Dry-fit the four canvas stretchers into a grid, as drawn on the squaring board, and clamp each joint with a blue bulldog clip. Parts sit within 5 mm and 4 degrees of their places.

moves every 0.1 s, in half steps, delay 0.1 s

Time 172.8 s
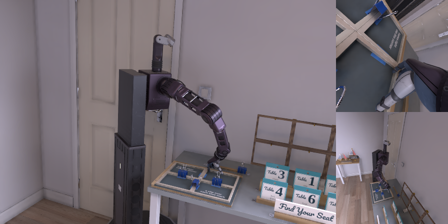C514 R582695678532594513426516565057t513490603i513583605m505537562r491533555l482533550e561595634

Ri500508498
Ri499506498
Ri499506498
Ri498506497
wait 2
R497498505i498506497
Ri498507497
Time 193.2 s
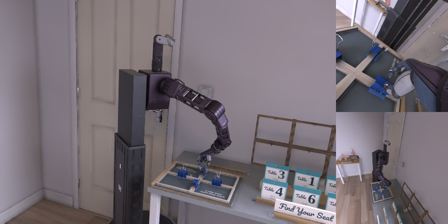C514 R564686674495600492412499547003t517529600i519553599m505538553r492536547l482535543e564591636

R499500502502500499500t501488503i499507502
R501500502503496497500t502502501i501500500
R501502502505494496500t503500501i502502501
R498502501505492496500t502495501i501505500
R496502499505492496500t501488498i500510498m500499502r500500501l500500501
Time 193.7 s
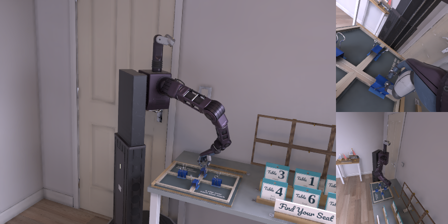C514 R564686674497600495410499543001t518531598i519552599m505538553r492536547l482535543e564591636

R495502497505490496500t498482495i498514494m500499506r500500503l500499503
R498500499506490498500t496483493i496512493m500498506r500499504l500499502
R498498501506492498500t496488494i495508494m500500505r500498506l501499504
R499498502504494499500t496496495i495499496m500500505r500498506l501499505
Rt499511497i499490498m500501502r500499503l501499503
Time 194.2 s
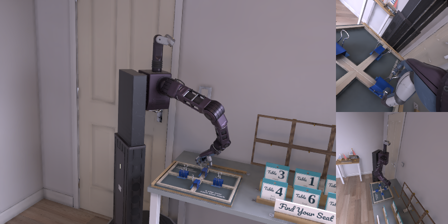C514 R564686674499600499407499537024t514514590i514564590m505536560r492534554l482533548e564591635

Rt501520495i502483496m500500499r500500498l500500499
Rt503524492i504480493m500500497l500500498
Rt502516495i502487495l501500498
Rt502509498i501493498m500500497r500500498l501501498
R498498501t500503501i499497501r500500498
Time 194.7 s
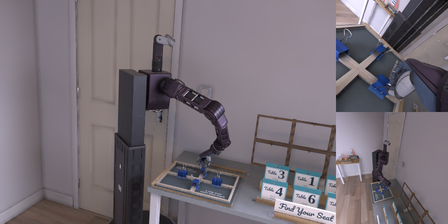C514 R564686674499600500407499537000t515535586i517546586m506536558r492534552l483533547e564591635

Rt500500501i499500502m500500497r500500498l500500498
Rt499497502i499503503r500500498l500500498
Rt499499501i499501502m500500497r500500498
R499500502499500498500t500503499i501497499m500501498l500501499
R499502502499500496500t501509496i501492496r499501499
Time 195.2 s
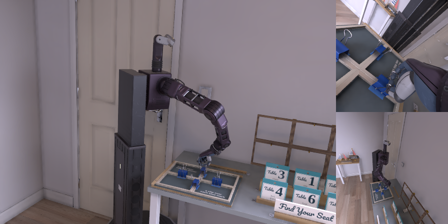C514 R564686674499600500407500536000t515534588i516547589m506537554r492534549l482534544e564591635

R497504503498500494500t502512493i502490494
R496504501498500494500r500501499l500501499
R496502501t502512493i502490495m500500499r500501499
Rt501511495i501491497
Rt502512493i502490495r500501499
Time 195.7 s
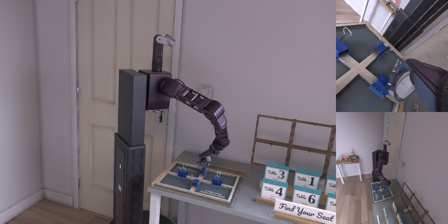C514 R564687674502600499407503537000t516536588i517544589m506538553r492535548l482535543e563591635

Rt502514491i502489493
Rt502516489i502487491
R498502501499500498500t502512492i502490494
R500502500498500494500t501504498i501496498
R500502500495498491500t500499500i500501500
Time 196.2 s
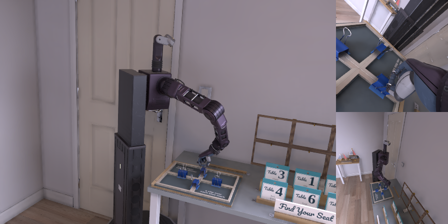C514 R564687674504600498407504537000t516535589i516544589m506538553r492536547l482535543e563591635

R502502499495498489500t500497500i500503500
R501502498495500489500t499495500i499505500
R501504498497500490500t499486501i498514501m500499505r500499504l500499503
R501504498t498484502i498513502r500499503
Rt498485502i498513502m499501507r500498505l500498505
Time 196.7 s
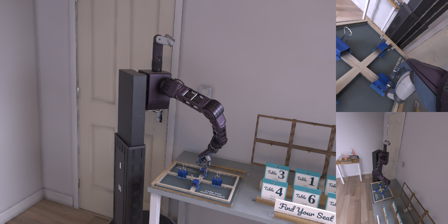C514 R564687674511599496407511536011t515523590i515555590m506537557r492535550l482534545e562590634

R504504499t498490500i498509502m499500508r500499504l500499503
R510504497i497507501m499500507r500499504l500500502
R515504496t499502499i499498500m500499501l501500502
R517504495t501513497i501488497m500499497r499500500l501500500
R515506496t502521494i503481493r500500498l500500498
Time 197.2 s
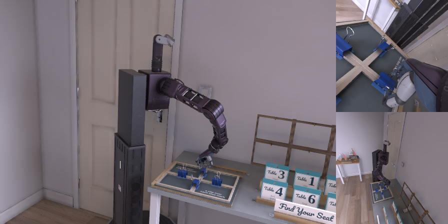C514 R566687673510599496407511536012t514522589i515555589m506537563r491534554l482533549e563590634

Rt502520493i503482492m500500497l500500498
R506506498t501511497i501489496m500500497r500500498l500500498
Rt500502501i500496501m499500497r500500498l501501498
Rt500497502i500500503m499500497r500500498
Rt500497502i500501503r500500498l500501498
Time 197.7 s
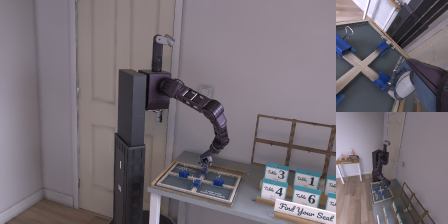C514 R567687673511599496407511536000t516532588i517545587m506537557r492534551l482534545e563590634

Ri499501503m500500497r500500498
Rt499500501i499500503r500501498l500500498
Rt499500501m500500498l500500499
Ri499501502m499500500r500501500l500500501
R506506500t499499501i499503502
R510506499t499492502i498510502m499500502r500500502l501498502
R512506499t498485502i497518502m499499505r500499505l501498503
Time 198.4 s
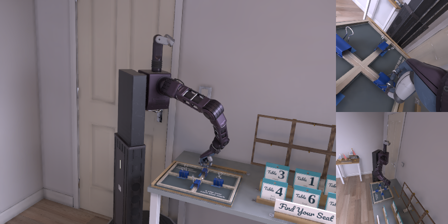C514 R567687672510599496407511536001t515529591i516547590m506538557r492535550l482534545e563590634

R514506498t497484500i497520501m499499505l500499502
R514506498t497486499i497518501m500499504r500500504l500500502
Ri497515501m500499502r500500502
Rt500497499i497510500l500500501
Rt501501500l500500501
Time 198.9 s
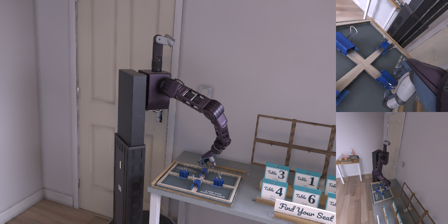C514 R569687671511599496407511536029t512511591i513569590m505537563r492534555l482533548e563590634

Rm500500499l500500502
Ri499502501
Ri499501502
R499500502499500498500
R498498501494500487500i499500502
